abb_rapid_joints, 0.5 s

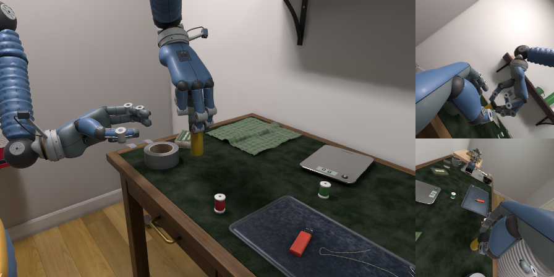R joints 103 -15 41 50 127 97 -15, 699 -19 176, 3 2 -100, -42 -91 -3, 32, tips 27 46 197, 42 104 200, 11 105 199, -18 66 93. L joints 79 31 30 115 -55 95 43, 578 99 170, 51 -86 2, -86 -50 -12, 65, tips 27 -30 198, 42 -121 200, 11 -121 199, -18 -65 106. Torso joints 341. Camera 94 -585 482, 69 60 -40, 65 -76 0
T_ROB_R: MoveAbsJ [103.0,-15.3,41.0,49.5,126.9,96.6,-15.5], vmax, fine, tool0;
T_ROB_R: g_MoveTo 32.1;
T_ROB_R: Set_thumb [26.6,46.2,197.4];
T_ROB_R: Set_index [42.2,103.6,199.7];
T_ROB_R: Set_middle [10.6,104.8,199.0];
T_ROB_R: Set_ring [-18.4,66.3,92.7];
T_ROB_L: MoveAbsJ [79.1,31.3,30.0,115.2,-54.9,95.0,43.0], vmax, fine, tool0;
T_ROB_L: g_MoveTo 65.4;
T_ROB_L: Set_thumb [26.6,-29.5,197.6];
T_ROB_L: Set_index [41.6,-121.0,199.6];
T_ROB_L: Set_middle [11.0,-120.6,199.2];
T_ROB_L: Set_ring [-18.2,-64.7,106.4];
Set_torso [341.0];

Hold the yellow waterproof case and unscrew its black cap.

T_ROB_R: MoveAbsJ [105.8,-3.5,47.0,52.1,148.2,95.4,27.7], vmax, fine, tool0;
T_ROB_R: g_MoveTo 17.1;
T_ROB_R: Set_thumb [29.5,74.9,188.9];
T_ROB_R: Set_index [39.9,88.7,195.1];
T_ROB_R: Set_middle [10.2,91.5,194.4];
T_ROB_R: Set_ring [-18.4,68.1,90.3];
T_ROB_L: MoveAbsJ [78.9,29.9,31.4,114.4,-53.4,94.4,42.6], vmax, fine, tool0;
T_ROB_L: Set_thumb [26.8,-29.3,197.6];
T_ROB_L: Set_index [41.6,-121.3,199.4];
T_ROB_L: Set_middle [10.8,-120.4,198.8];
T_ROB_L: Set_ring [-18.2,-64.7,106.6];
